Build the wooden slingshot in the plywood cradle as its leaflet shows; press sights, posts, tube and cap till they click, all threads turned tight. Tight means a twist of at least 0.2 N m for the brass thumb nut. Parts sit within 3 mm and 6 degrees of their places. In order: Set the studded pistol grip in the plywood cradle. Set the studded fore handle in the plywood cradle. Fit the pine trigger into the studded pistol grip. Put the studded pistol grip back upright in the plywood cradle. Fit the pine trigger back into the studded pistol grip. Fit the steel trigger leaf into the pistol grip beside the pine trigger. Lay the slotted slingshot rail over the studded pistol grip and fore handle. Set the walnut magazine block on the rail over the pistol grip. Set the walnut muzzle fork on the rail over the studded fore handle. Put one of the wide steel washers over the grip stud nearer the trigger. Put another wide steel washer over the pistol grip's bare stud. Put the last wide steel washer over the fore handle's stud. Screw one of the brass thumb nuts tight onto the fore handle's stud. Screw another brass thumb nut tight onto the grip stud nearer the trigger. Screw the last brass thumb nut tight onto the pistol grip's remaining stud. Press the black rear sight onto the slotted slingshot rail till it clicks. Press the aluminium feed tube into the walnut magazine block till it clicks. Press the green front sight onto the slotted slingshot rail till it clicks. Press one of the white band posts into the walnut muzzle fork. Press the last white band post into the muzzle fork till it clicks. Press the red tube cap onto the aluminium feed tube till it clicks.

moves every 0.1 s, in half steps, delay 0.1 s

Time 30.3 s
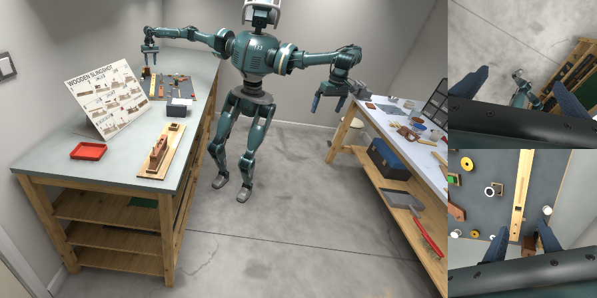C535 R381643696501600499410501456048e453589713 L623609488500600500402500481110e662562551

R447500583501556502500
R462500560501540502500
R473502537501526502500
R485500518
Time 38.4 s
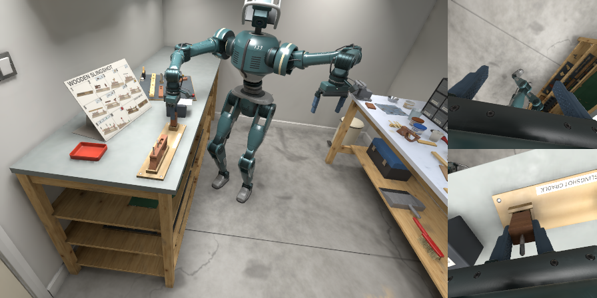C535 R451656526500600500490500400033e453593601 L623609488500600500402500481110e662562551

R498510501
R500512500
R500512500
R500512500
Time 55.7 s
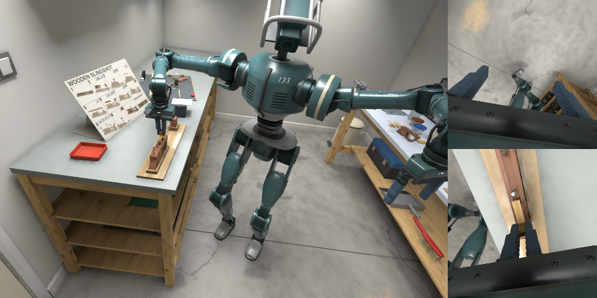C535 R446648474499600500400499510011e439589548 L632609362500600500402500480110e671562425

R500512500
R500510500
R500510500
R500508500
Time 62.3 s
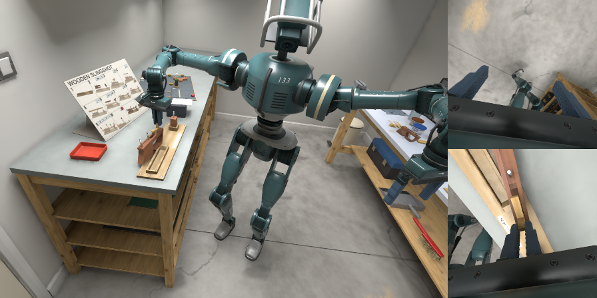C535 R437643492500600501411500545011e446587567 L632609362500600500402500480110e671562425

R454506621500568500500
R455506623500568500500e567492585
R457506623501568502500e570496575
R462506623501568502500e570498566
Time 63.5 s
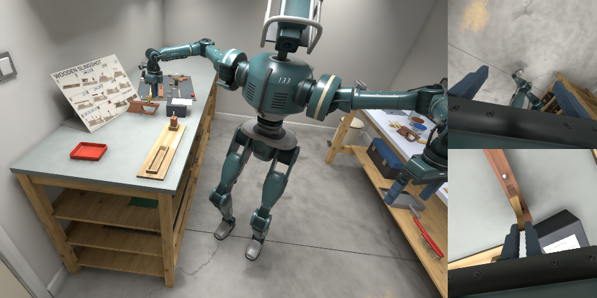C535 R419647572499600499539501592011e488583602 L633609361500600500402500480110e671562425

R506522631502568496500e535504512
R512530628501568497500
R516540628501568497500
R519554629503568498500e519516505
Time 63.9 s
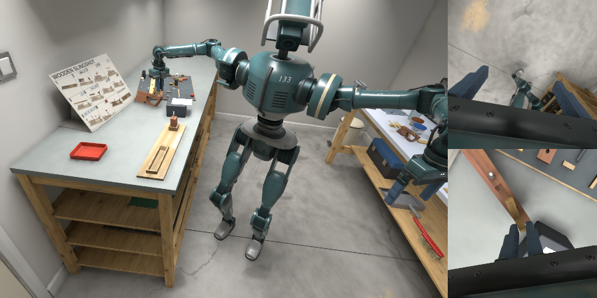C535 R422651599499600499578501563005e496584605 L633610361500600500402500480110e672562425

R519558621502564496500e512524504
R523544601501554497500e508524502 Le500504500
R516520554500530500500
R504506514501510502500
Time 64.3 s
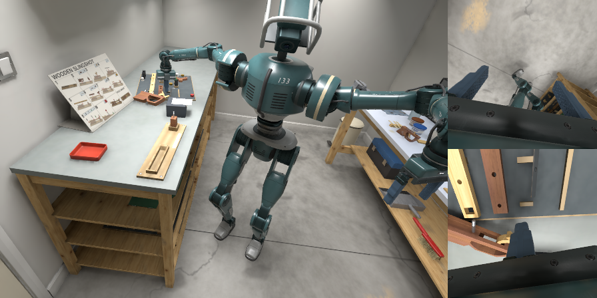C535 R426660620500600499595500530000e498589605 L633609362500600500402500480110e671563425

hold
hold
hold
R497500495500494500524
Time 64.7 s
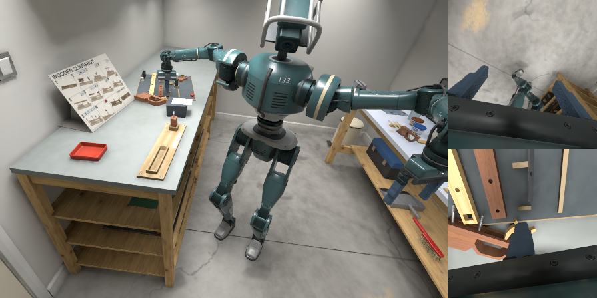C535 R426660619500600500595500530000e498589605 L632609362500600500402500480110e671563425

R491502489502488499500
R485502479503480501500
R479500473503472501500
R478500471504470500500
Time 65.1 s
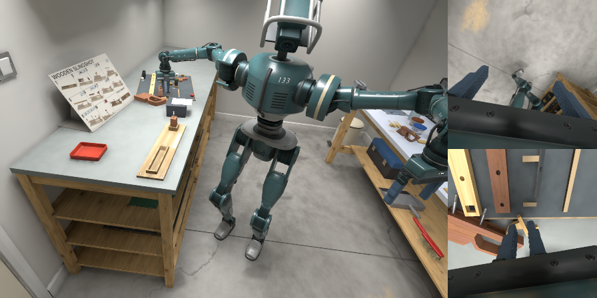C535 R423660616500600501590500543024e496588605 L632609362500600500402500480110e671563425

R477502469504468500500
R478502471504468500500
R478502471504468500500
R477502469504468500500e480504493
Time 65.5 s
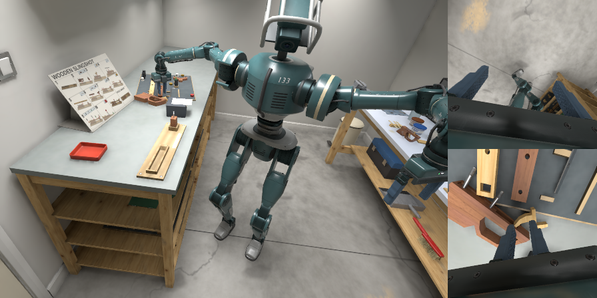C535 R419661609500600504578498563024e492587604 L632609362500600500402500480110e671563425

R477502469504468500500e483506494
R477500469504468500500
R477500469503468498500
R476500468503468498500
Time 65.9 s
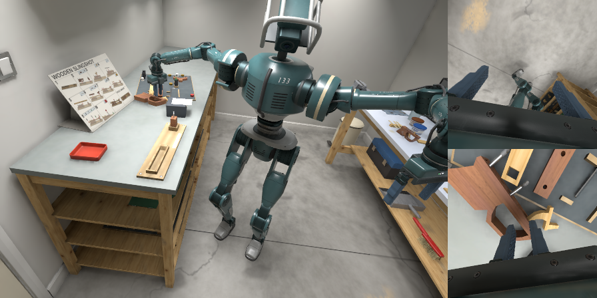C535 R414661603499600507561495579024e487588602 L632609362500600500402500480110e671563425

R477502469505470497500
R478502471505470497500
R479502473503470498500
R483502480503476498500
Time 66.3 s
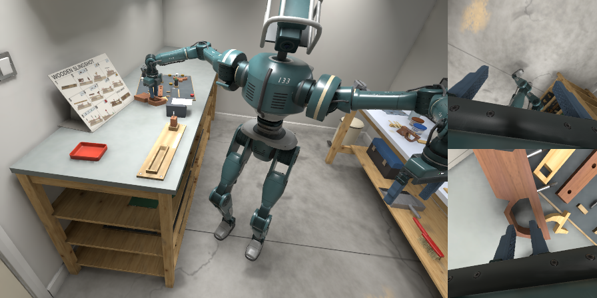C535 R409661596499599510541491591024e481587600 L632609361500600500402500480110e671563425

R488500484502484499500
hold
R498500497500498500500
hold
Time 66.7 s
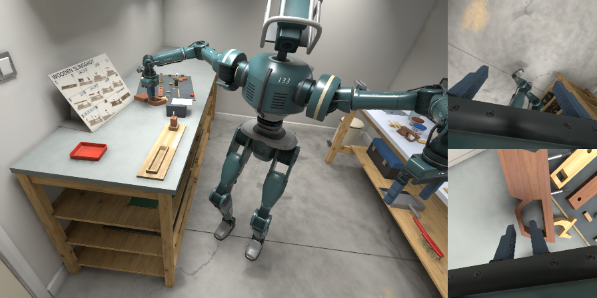C535 R407661594499599511534490593024e480586599 L632609362500600500402500480110e671563425

hold
R501514497e500510500 Le500498500
R500528496501500502500
R498536497
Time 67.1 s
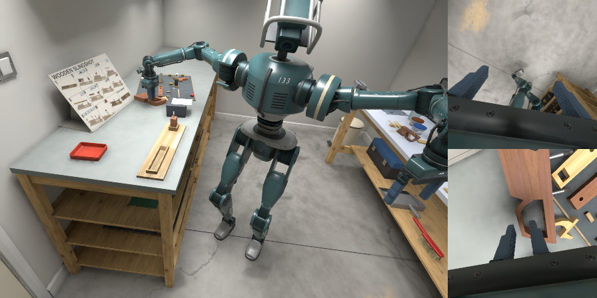C535 R407664594499599511535490593024e479588599 L632609362500600500402500480110e671563425

R498538501
R499536503
R500530504
R499518503
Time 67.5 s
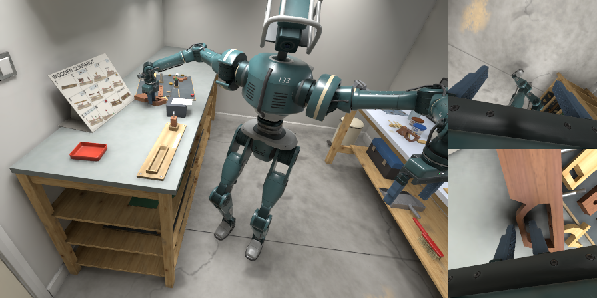C535 R407671594499599512534489593024e477589597 L632609362500600500402500480110e671563425

hold
hold
R500498500500500500476
hold
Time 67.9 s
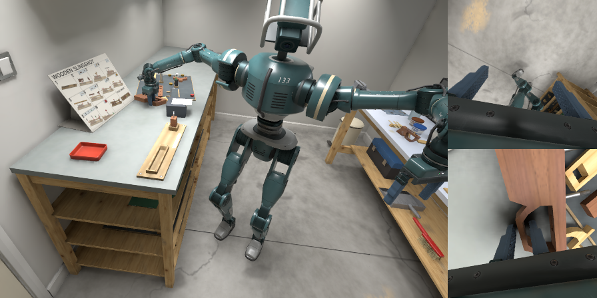C535 R407672594499599512534489593022e477589597 L632609362500600500402500480110e671563425

hold
hold
hold
hold
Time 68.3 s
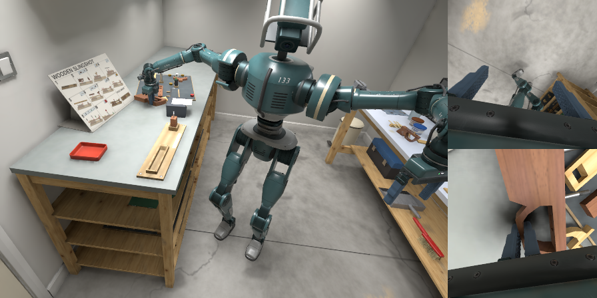C535 R407672594499599512534490593008e477589597 L632609362500600500402500480110e671563425

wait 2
R499500491
R500498481
R499496468497500499500e496502498
R498494457e499506498
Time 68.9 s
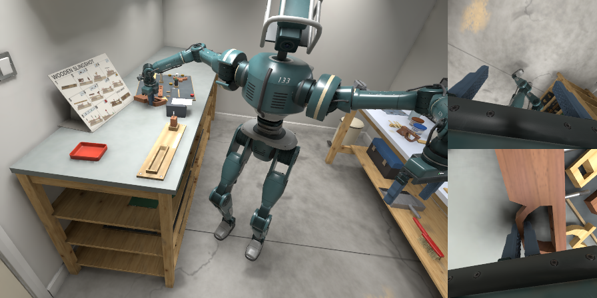C535 R407672591499599511534490593008e477589597 L632609362500600500402500480110e671563425

R493488437491500501500
R491482419487500498500
R490482406487502498500
R491486398490502499500e474504483
